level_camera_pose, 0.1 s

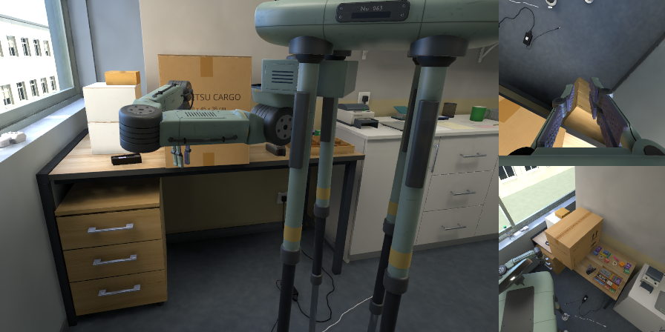R -232 356 1063, 0 100 0, -64 0 -77, 26. Base. Camera 1194, 1 33 94, 100 -2 0
R442589516500600500436500423026 B500500500

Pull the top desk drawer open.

R442589516500600500435500424026 B539517531
